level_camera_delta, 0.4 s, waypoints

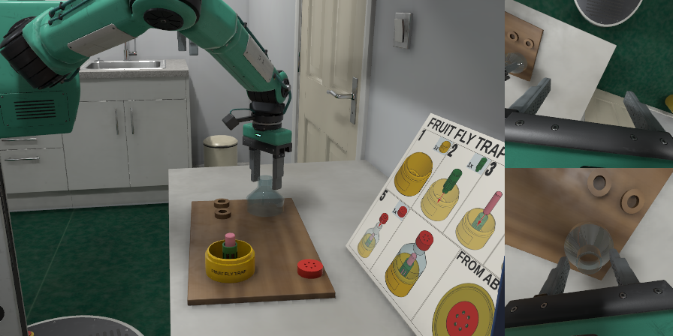R 31 378 1066, -1 100 0, -66 0 75, 60. L -162 112 1306, 0 100 0, -35 0 94, 110. Camera 461, 0 31 95, 100 0 0

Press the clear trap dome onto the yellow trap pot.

R500500500501500500464 L500500500500500500500
